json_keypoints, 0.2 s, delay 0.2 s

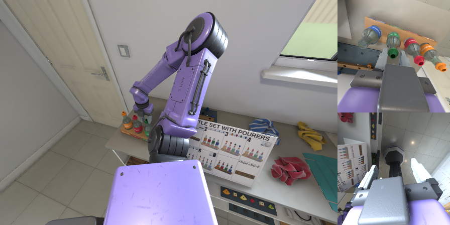R 483 -73 433, 0 0 -100, 0 -100 0, 94. L -39 527 189, 0 0 -100, -94 33 0, 35. Base. Head 85 46. Camera 57 80 703, 6 70 -72, 100 -9 0
{"right": {"points": [482.9, -73.3, 552.9, 483.0, -16.3, 432.9, 482.8, -130.3, 432.9]}, "left": {"points": [-38.7, 527.1, 308.9, -64.3, 536.3, 188.9, -12.8, 517.9, 188.9]}, "base": [0.0, 0.0, 0.000], "head": [1.483, 0.798]}

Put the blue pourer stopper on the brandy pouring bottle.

{"right": {"points": [483.4, -72.9, 552.7, 483.5, -15.9, 432.7, 483.3, -129.9, 432.7]}, "left": {"points": [-26.9, 533.2, 339.3, -52.1, 542.9, 219.3, -1.9, 521.0, 219.4]}, "base": [0.1, 0.0, 0.000], "head": [1.481, 0.798]}
